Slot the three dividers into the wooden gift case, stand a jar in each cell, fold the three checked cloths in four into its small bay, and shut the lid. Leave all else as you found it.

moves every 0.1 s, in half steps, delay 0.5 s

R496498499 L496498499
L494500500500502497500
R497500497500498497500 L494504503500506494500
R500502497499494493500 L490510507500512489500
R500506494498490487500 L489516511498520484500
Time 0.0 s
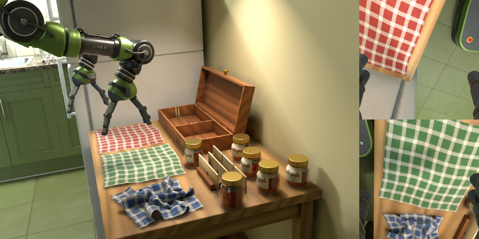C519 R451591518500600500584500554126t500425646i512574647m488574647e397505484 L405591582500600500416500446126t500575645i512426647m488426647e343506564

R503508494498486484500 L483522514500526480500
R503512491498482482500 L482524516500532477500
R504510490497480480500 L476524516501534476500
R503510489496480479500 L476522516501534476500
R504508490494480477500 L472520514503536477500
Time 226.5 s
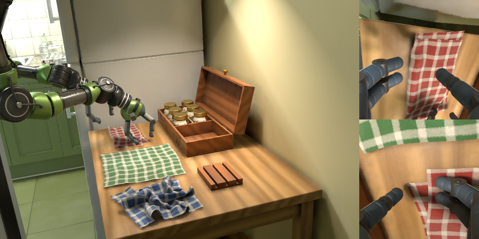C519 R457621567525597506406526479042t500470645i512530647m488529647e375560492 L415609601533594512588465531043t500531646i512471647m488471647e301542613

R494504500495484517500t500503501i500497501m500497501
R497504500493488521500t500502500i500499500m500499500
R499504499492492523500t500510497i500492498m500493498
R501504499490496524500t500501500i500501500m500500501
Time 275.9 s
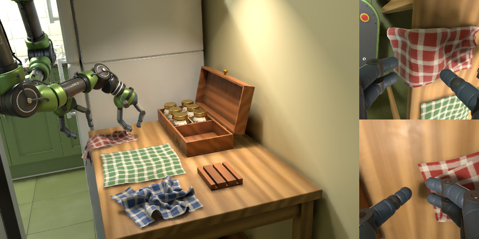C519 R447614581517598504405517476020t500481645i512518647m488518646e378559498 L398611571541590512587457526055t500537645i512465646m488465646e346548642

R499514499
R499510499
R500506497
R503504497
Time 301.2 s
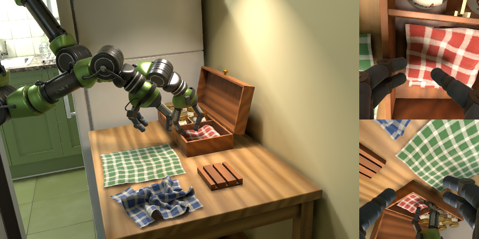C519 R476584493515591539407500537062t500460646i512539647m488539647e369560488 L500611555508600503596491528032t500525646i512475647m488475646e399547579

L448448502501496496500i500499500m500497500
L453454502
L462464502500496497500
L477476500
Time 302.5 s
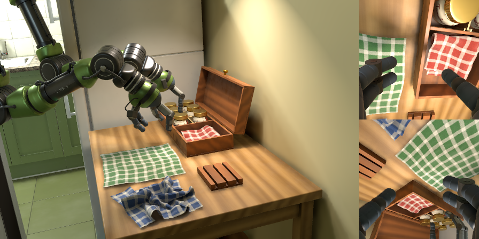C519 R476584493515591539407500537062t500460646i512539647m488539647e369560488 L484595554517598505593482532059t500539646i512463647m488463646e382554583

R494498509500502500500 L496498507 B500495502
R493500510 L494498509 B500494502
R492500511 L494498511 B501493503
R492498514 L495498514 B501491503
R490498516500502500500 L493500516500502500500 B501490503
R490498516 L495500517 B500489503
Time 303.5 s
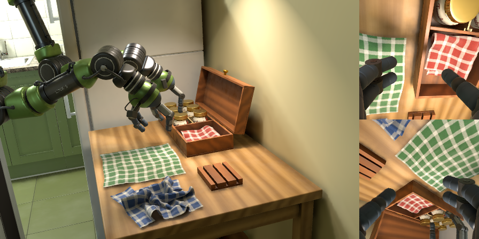C519 R476584493515591539407500537062t500460646i512539647m488539647e369560485 L484595554517598505593482532059t500539646i512463647m488463646e381555581

R486498526500502500500 L490498524500502500500 B501485505
R485500524 L492498526500504500500 B501484505
R485498527500504500500 L492498526 B501484505
R482498527 L490498527500504500500 B501483506
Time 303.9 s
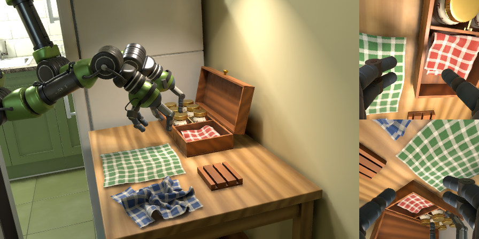C519 R476584493515591539407500537062t500460646i512539647m488539647e369560481 L485595553517598506593482532059t500539646i512463647m488463646e380556578

R483498528 L490500527 B501483506
R483500528500502500500 L489500528500502500500 B501482506
R483500528501504499500 L489498528500502500500 B501482506
R483500528 L489498528500504500500 B501482507
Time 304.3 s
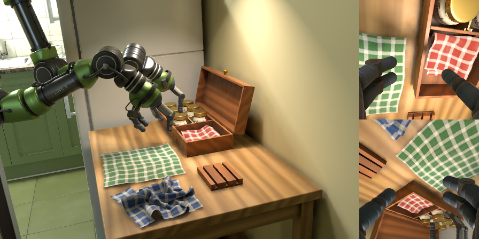C519 R476584493515591539407500537062t500460646i512539647m488539647e369559475 L485595553517598506593482532059t500539646i512463647m488463646e379556575

R482498530 L489500528 B502482507
R483498531500502500500 L489500528 B502482506
R483498531 L490498530500502500500 B501482506
R485500530500504500500 L490498530500504500500 B501482506
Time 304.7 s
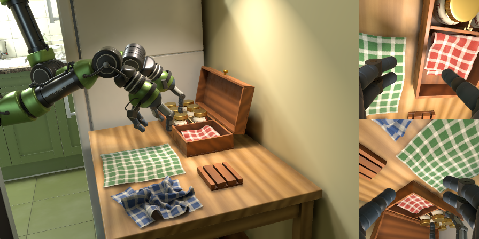C519 R476584493515591539407500537062t500460646i512539647m488539647e369559468 L485595553517598506593482532059t500539646i512463647m488463646e377557570

R483498528 L489498528 B501483506
R482498527500504500500 L489498526 B501483506
R483498528 L490500527500502500500 B501483506
R483498528 L490500527500502500500 B501484506
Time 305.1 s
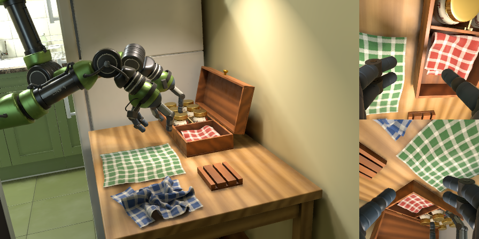C519 R476584493516591540407500536062t500460646i512539647m488539647e371559460 L485595553517598506593482532059t500539646i512463647m488463646e376558565

R486500526500502500500 L490500524 B501485505
R486500523 L490498524500502500500 B501486505
R485498524500502500500 L489498523500504500500 B501486505
R486498523 L490498521 B501487505
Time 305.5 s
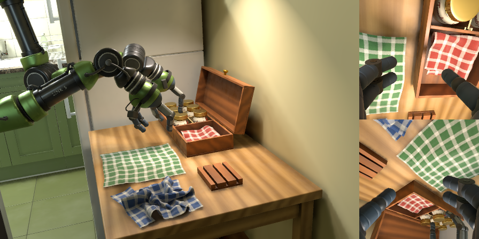C519 R477584493516591539407500537062t500460646i512539647m488539647e373559452 L485595553517598506593483532059t500539646i512463647m488463646e375558560

R488498521500502500500 L492500520 B501487504
R489498517 L495498517 B501489503
R489500517500502500500 L495498517501502499500 B501490503
R490498516 L495498517 B501491503
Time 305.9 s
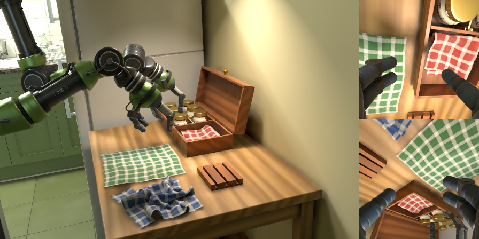C519 R476584493515591539407500536062t500460646i512539647m488539647e375559445 L485595553516598506593483532059t500539646i512463647m488463646e375558555

R490498516500502500500 L493498516 B500492503
R492498511 L494500511 B500493503
R492498509 L494498509500502500500 B500495502
R493498507 L494500506 B501496501
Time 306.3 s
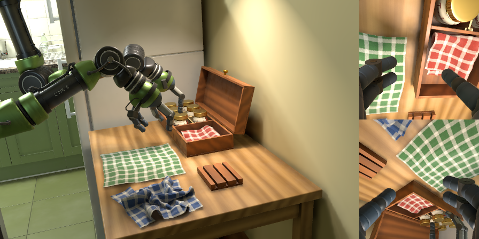C519 R476584493515591539407500536062t500460646i512539647m488539647e378559439 L484595553516599506593483532059t500539646i512463647m488463646e374559551

L497500506 B500497501
R497500506
hold
hold
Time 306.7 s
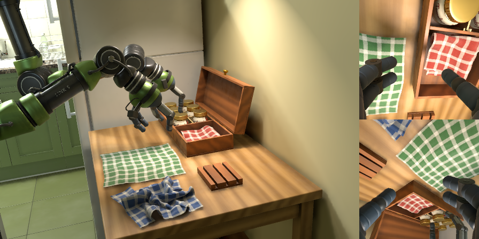C519 R476584493515591539407500536062t500460646i512539647m488539647e380559436 L485595553517598506593482532059t500539646i512463647m488463646e374559548

hold
L497498500
hold
hold
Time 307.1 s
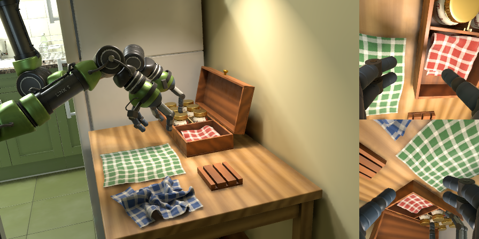C519 R476584493515591539407500536062t500460646i512539647m488539647e381559434 L485595554517598506593482531059t500539646i512463647m488463646e374559547

R497502500497496500500 L493502499i500499500m500499500
R493508501494492500500 L487504496500500503500t500501500
R490516504489486500500 L474510492499502504500
R487524504486480500500 L462514488497504509500i500499500m500499500
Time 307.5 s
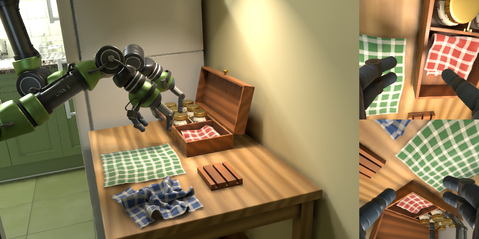C519 R476584494515591539407500536062t500460646i512539647m488539647e381559434 L484595554517598506593482531059t500539646i512463647m488463646e374559547

R484532504483476500500 L449520484496504510500
R483534506480472500500 L440522481496504513500t500501500i500499500m500498500
R483536506479470502500 L435524478496506513500i500499500
R483536506479470502500 L432526478496506513500
R483536506479470502500 L433528477495506514500i500499500
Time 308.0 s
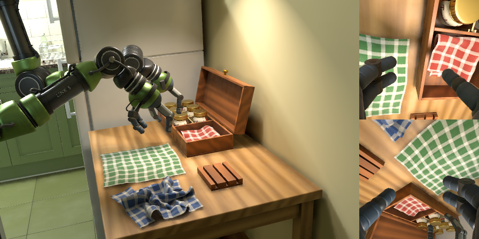C519 R475586494513592536405501532062t500460646i512539647m488539647e381559434 L482596553515599506594484531060t500540646i512462647m488462646e373559547

R482536507480470500500 L435528478495504514500
R482536507480470500500 L439528480496504513500
R482536507480470500500 L442532482496504510500
R483536506477472500500 L449536484
